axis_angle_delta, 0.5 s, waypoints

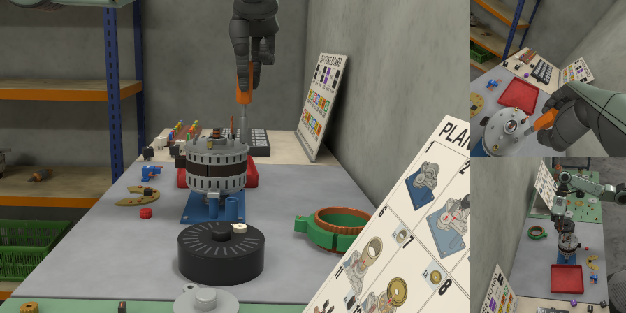R 652 -206 256, 0 0 -100, 61 79 0, 34, tips 19 30 149, 31 83 150, 8 83 150, -13 49 72. Base. Camera 238 -950 323, 45 86 -25, 89 -46 2

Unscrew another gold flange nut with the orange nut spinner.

position: -0.1 0.1 0.1; rotation: 0.00 0.00 -1.00 46.3; gripper: 3.5; thumb: 0.0 -0.1 0.0; index: 0.0 0.0 0.0; middle: 0.0 0.1 0.0; ring: 0.0 0.0 0.7
base: 0.0 0.0 0.0
